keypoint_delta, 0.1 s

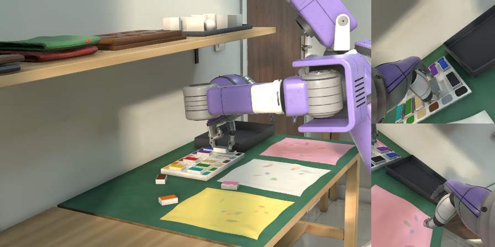R 342 457 1953, 0 100 0, -85 0 52, 61, tips 15 9 125, 24 85 125, 6 85 125, -10 40 66. L 101 490 1737, 0 100 -1, 85 0 -53, 26, tips 14 -19 124, 15 -75 125, 6 -45 63, -10 -43 56. Base. Camera 544, -1 23 97, 100 3 0

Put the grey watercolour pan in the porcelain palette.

R500500500504500497496500502t500499500i500500500m500500500r500500499 L503513506487500510513500493t501488498i501512498m500500500r500500501
